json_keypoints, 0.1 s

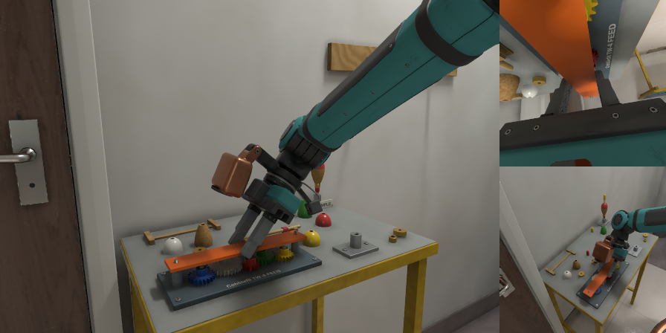R 462 341 51, -34 54 -77, -85 -52 1, 39. Camera -78 287 289, 98 7 -17, 6 -100 -2
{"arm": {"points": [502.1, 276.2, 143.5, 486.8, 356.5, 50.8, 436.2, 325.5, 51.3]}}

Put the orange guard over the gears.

{"arm": {"points": [501.9, 276.0, 137.2, 491.2, 359.1, 44.5, 431.3, 322.4, 45.1]}}
